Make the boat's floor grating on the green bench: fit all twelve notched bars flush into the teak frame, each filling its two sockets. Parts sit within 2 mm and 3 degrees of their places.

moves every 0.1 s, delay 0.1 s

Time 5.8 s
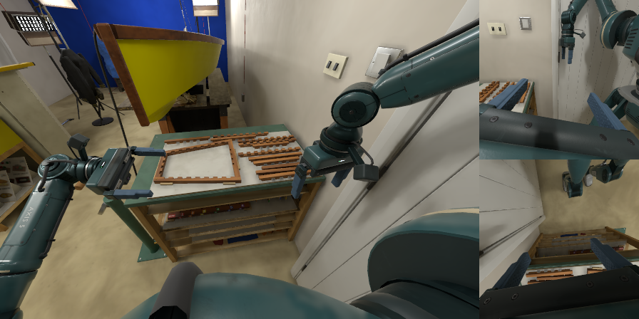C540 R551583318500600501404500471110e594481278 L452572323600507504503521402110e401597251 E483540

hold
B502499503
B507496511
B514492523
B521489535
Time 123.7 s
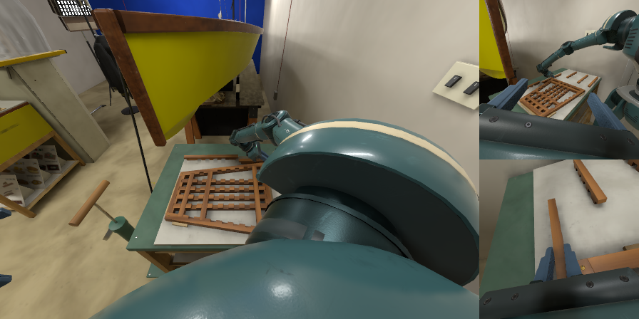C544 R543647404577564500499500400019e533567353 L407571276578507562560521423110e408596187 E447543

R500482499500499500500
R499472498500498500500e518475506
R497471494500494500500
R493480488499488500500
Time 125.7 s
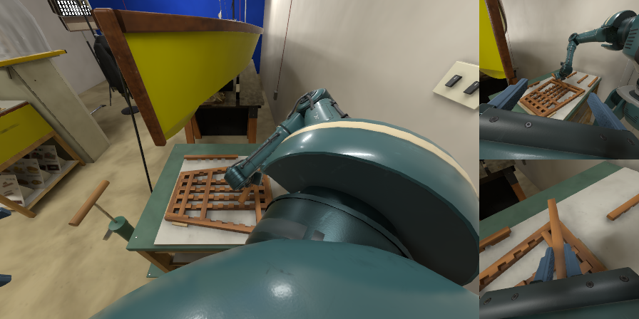C544 R520635369535563569592492461019e555553354 L407571276578507562560521423110e408596187 E447543

R485500478500481499500
R485500478500480498500e499506500
R487502480500482499500e500509498
R489505483500486499500e501511498
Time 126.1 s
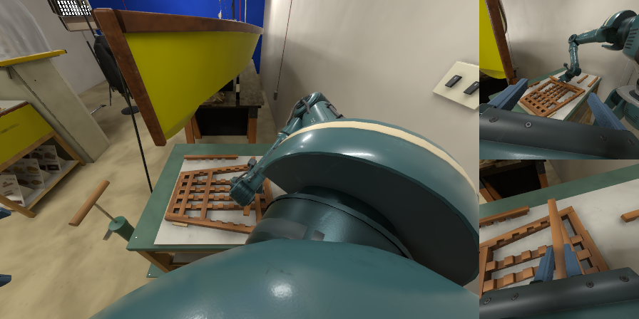C544 R514635359515563576599490489019e554555353 L407571276578507562560521423110e408596187 E447543

R492509489500491499500
R496514495500495500500
R499512499
R500507500
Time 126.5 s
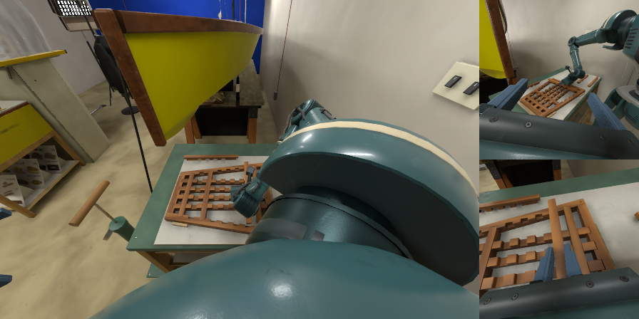C544 R511640355506563577599490501019e552560353 L407571276578507562560521423110e408596187 E447543

hold
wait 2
R500501500
R500502500499500500500
R500504500
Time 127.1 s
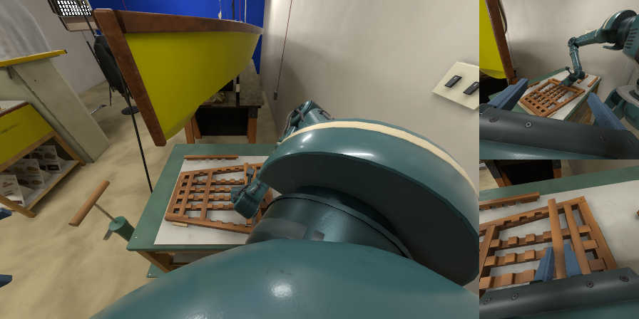C544 R511641355506563577599490501019e552560353 L407571276578507562560521423110e408596187 E447543

R500505500
R500506500
R500506500
R500506500
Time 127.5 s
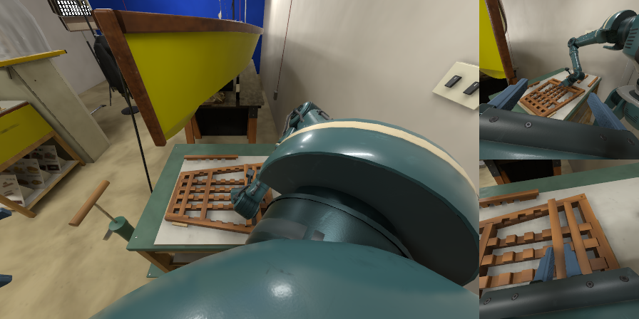C544 R511643355506564577599490501019e551562353 L407571276578507562560521423110e408596187 E447543

R500506500
R500504500
R499502500
R498501500
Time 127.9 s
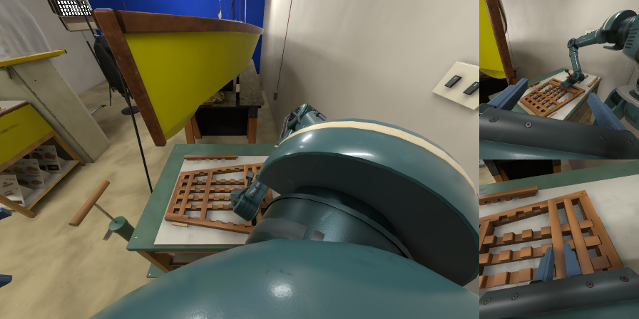C544 R511645355506564577599489501019e550562353 L407571276578507562560521423110e408596187 E447543

R498501500
R499501499
R499502499500500502500
R500503500500500505500
